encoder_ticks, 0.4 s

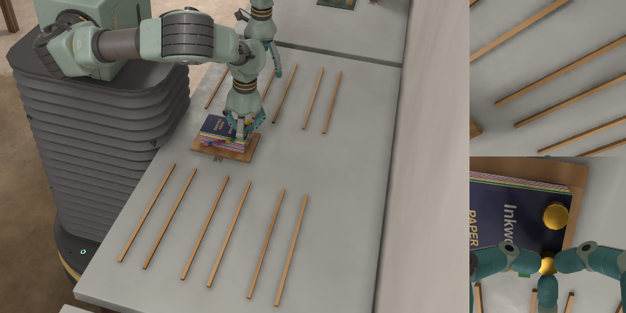R joints 115 14 -129 111 -91 61 -91, 433 -64 71, 0 0 -100, 92 -39 -1, 14, tips 0 -15 132, 13 7 133, -13 8 132. L joints 96 48 -92 125 -121 108 132, 403 208 120, 0 0 -100, 0 100 0, 142, tips 0 83 146, 71 -41 147, -71 -41 147. Torso joints 260. Base. Camera 690 -1065 968, -19 70 -69, 96 29 2
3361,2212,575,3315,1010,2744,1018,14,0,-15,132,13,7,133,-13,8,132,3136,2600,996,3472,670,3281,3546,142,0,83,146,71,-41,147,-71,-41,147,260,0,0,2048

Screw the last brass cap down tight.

3356,2215,579,3319,999,2746,1739,0,0,-11,130,8,5,130,-8,5,129,3134,2600,995,3472,668,3280,3548,142,0,82,146,71,-41,147,-71,-41,147,262,0,0,2048
